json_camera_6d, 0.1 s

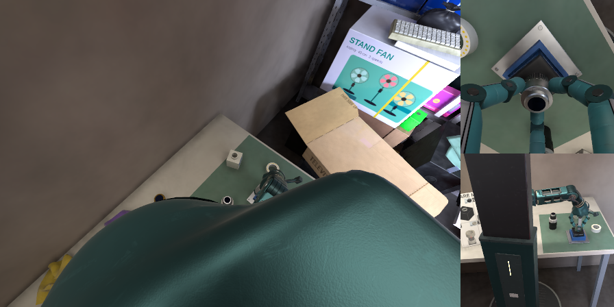R 155 161 856, 0 46 89, -37 82 -43, 34, tips 0 -26 152, 21 12 152, -22 12 152. Base. Camera 915, 0 -46 -89
{"arm": {"position": [0.155, 0.161, 0.856], "rotation": [0.929, 0.331, -0.167, -0.371, 0.824, -0.429], "gripper": 0.034, "thumb": [0.000, -0.026, 0.152], "index": [0.021, 0.012, 0.152], "middle": [-0.022, 0.012, 0.152]}, "base": [0.000, 0.000, 0.000]}

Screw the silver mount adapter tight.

{"arm": {"position": [0.156, 0.161, 0.856], "rotation": [0.991, 0.116, -0.059, -0.131, 0.879, -0.458], "gripper": 0.036, "thumb": [0.000, -0.026, 0.152], "index": [0.022, 0.013, 0.151], "middle": [-0.022, 0.013, 0.152]}, "base": [0.000, 0.000, 0.000]}
